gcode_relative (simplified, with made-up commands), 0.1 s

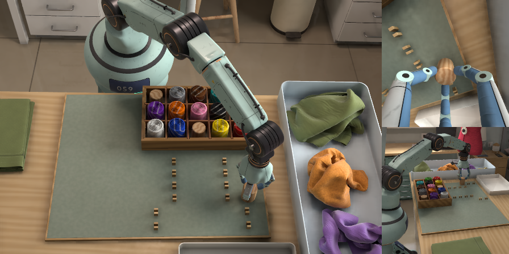R 541 359 894, 0 0 -100, 84 55 0, 38, tips 0 -27 146, 24 13 146, -24 13 146. Base. Camera 1259 67 2206, -58 8 -81, 7 100 5

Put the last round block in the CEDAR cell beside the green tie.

G91 G1 X0.0 Y0.0 Z7.0 A0.0 B0.0 C0.0 S23.5
